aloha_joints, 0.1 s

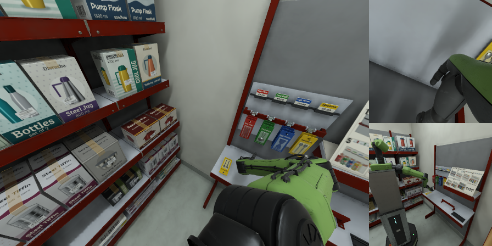R joints -46 64 82 -53 -47, 154 -727 154, 2 -100 -2, 8 2 -100, 40, tips 15 9 125, 15 84 126, 7 44 74, -10 40 66. Torso joints 845. Base. Head -44 38. Camera 112 -61 833, 56 -55 -62, -70 -71 0
[-0.798, 1.116, 1.440, -0.933, -0.817, 0.42, 0.015, 0.009, 0.125, 0.015, 0.084, 0.126, 0.007, 0.044, 0.074, -0.010, 0.040, 0.066, 0.845, 0.000, 0.000, 0.000, -0.775, 0.664]

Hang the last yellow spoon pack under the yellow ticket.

[-0.777, 1.109, 1.413, -0.789, -0.642, 0.42, 0.015, 0.009, 0.124, 0.015, 0.085, 0.126, 0.007, 0.044, 0.073, -0.010, 0.040, 0.066, 0.845, 0.000, 0.000, 0.000, -0.774, 0.665]
